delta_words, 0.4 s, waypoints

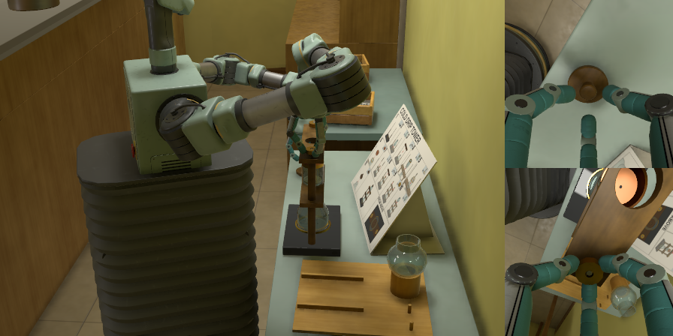R 122 636 1471, 0 100 1, 99 0 -16, 24, tips 0 -20 146, 17 10 147, -17 10 146. L 140 870 1947, 0 100 0, 52 0 86, 34, tips 0 25 146, 21 -13 146, -22 -13 147. Base. Camera 933, -2 42 91, 100 4 0

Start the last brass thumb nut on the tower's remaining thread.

R down 1 cw 58 close 15t500509495i483491491m513494493 L right 0 open 1i500500500m500500500 B500500500
